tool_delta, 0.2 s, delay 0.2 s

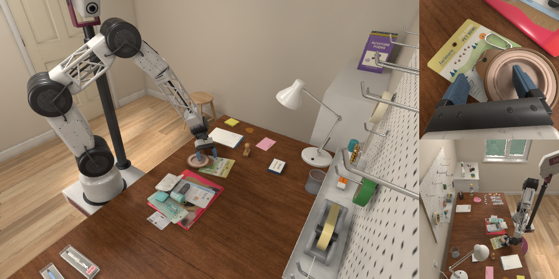R -1 877 1063, 26 67 -70, -93 -3 -37, 84. Camera 901, 1 58 81, 100 -1 0

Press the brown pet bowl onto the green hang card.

R520504490504499499499
